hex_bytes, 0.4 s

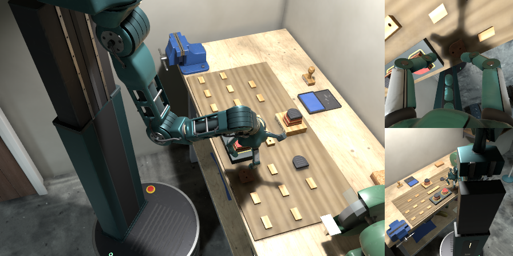R 168 923 691, 0 100 0, -69 1 -72, 57, tips 0 -37 152, 32 18 153, -32 19 152. Base. Camera 1870, -1 75 66, 100 1 0

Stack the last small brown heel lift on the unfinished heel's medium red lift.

8BB8AD9BD7F97F48079C7800800800800800800800800800800800800
